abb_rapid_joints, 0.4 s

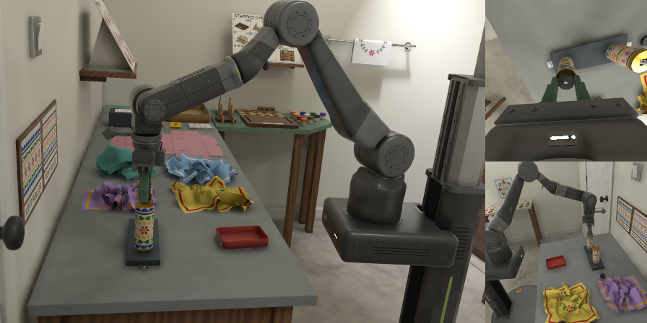R joints -17 52 63 0 65 -163, 668 114 165, 0 1 -100, -1 -100 -1, 31. Torso joints 482. Base. Camera 530 1231 592, -8 -96 -28, -100 6 8
MoveAbsJ [-16.5,51.9,63.0,0.4,65.0,-162.9], vmax, fine, tool0;
g_MoveTo 30.8;
Set_torso [482.1];
Set_base [0.0,0.0,0.0];

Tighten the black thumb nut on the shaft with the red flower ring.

MoveAbsJ [-16.6,51.8,63.2,0.3,64.8,-115.4], vmax, fine, tool0;
g_MoveTo 20.8;
